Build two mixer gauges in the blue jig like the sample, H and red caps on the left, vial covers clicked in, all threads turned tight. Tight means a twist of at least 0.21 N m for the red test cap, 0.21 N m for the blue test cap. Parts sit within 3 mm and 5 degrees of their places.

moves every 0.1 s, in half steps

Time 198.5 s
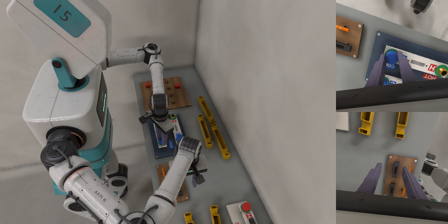C547 R514723360500600500402500479053e480648294 L489735425500600500447500585029e477659499

L500500502500614500500e504478499
L500500502500614500500
L500500502500614498500
L500500502502614498500
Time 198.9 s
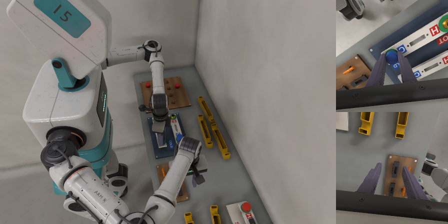C547 R514723360500600500402500479053e480648294 L489736425500600499520500598029e478656499

L500500500502614500500
L500500500502614500500
L500500502500614500500
L500500502500614500500e502482500
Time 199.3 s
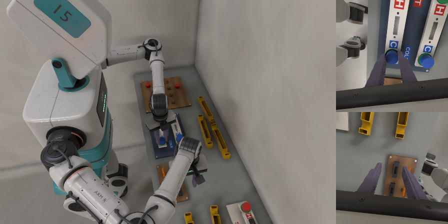C547 R514723360500600500402500479053e480648294 L489736425500600500593500537029e479653498

L500500500500614498500
L500500500502614498500
L502500500502614500500
L502500500500614500500
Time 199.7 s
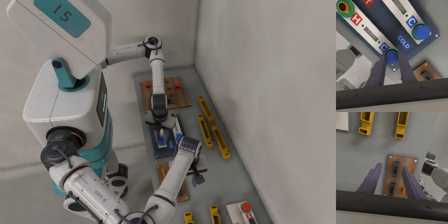C547 R514723360500600500402500479053e480648294 L489736425500600500588500452029e479650497

L502500500500612500500
L500500500500612498500e503482494
L500500500500614498500
L500500500500616500500
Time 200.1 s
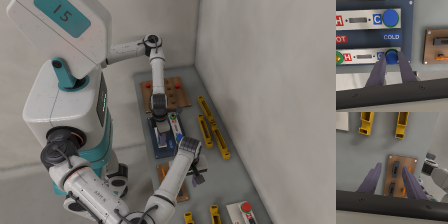C547 R514723360500600500402500479053e480648294 L489736425500600500520500402029e480647497

L500500500500614500500
L500500500500614500500
L500500500500614500500
L500500500500614500500
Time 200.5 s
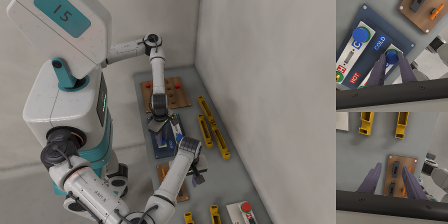C547 R514723360500600500402500479053e480648294 L489736425500600500438500422029e480646496

L500500500500608500510
L500500500500574500507e503490494
Re502500502
L500500500500464500500e500500498
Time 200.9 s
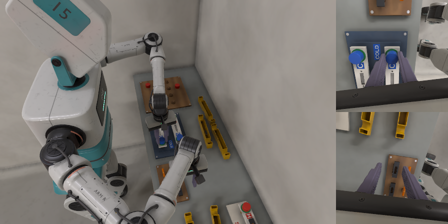C547 R514723360500600500402500479053e480647294 L489736425500600500406500466029e480645496

L500500500500412500500
L500500500500392500500
L498502500500390500500
L500500500500388500500
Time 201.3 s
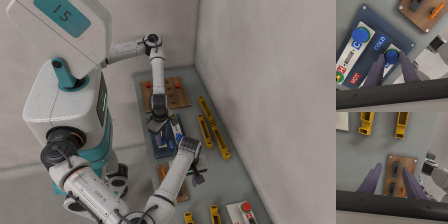C547 R514723360500600500402500479053e480648294 L489736425500600500455500411036e480646496

L500500500500388500500
L500500500500388500500e500504502
L500500500500390500500
L500500500498390500500
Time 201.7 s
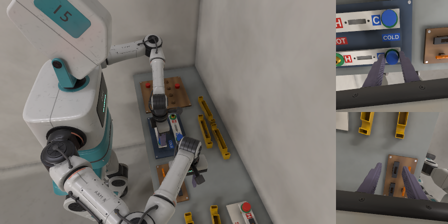C547 R514723360500600500402500479053e480648294 L489736425500600500538500407036e480648496

L500500500498388500500
L500500500500388500500
L500500500500388500500
L500500500500388500500e500504502
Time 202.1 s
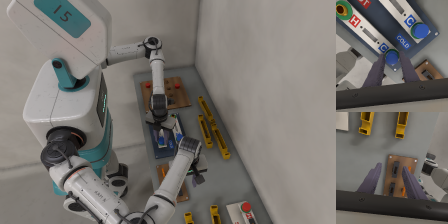C547 R514723360500600500402500479053e480648294 L489736425500600500595500468036e479651497

L500500500500390500500
L500500500498390500500
L500500500498388500500
L500500500500388500500
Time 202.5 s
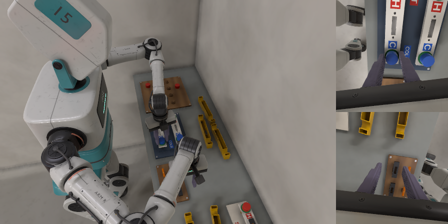C547 R514723360500600500402500479053e480649294 L489736425500600500586500551036e479653498

L500500500500390500500
L500500500500390500500
L500500500500388500463
L500500500500388500500e498508500
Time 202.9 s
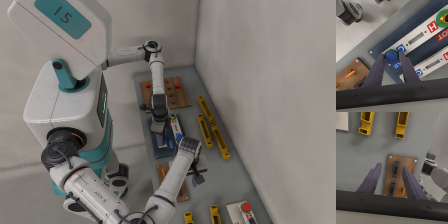C547 R514723360500600500402500479053e480649294 L489736425500600500518500598036e478657498

L500502500500396500500
L500500500500436500500
hold
L500500500500498500500
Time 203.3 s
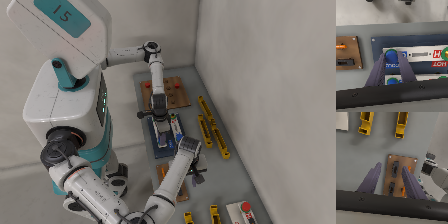C547 R514723360500600500402500479053e480648294 L489736425500600500469500595030e478658499

hold
hold
hold
L500500500500548500500
L500500500500598500500
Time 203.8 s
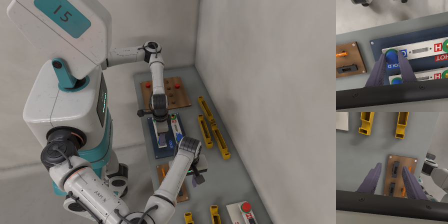C547 R514723360500600500402500479053e480648294 L489736425500600500494500600030e478658499

L500500500500612500500
L500500500500614500500
L500500500500614500500e505478497
L500500500500614500500
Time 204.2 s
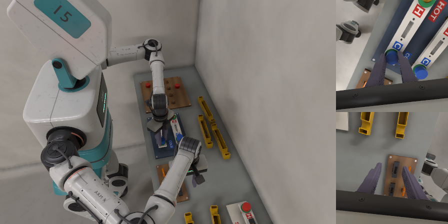C547 R514723360500600500402500479053e480648294 L489736425500600500565500576030e479654498

L500500500500614500500
L500500500500614500500
L500500500500614500500
L500500500500610500500
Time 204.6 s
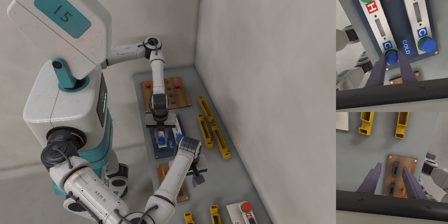C547 R514723360500600500402500479053e480648294 L489736425500600500599500489030e479652498

L500500500500582500500
L500500500500552498500
L500500500500540498500e503486494
L500500500502538500500
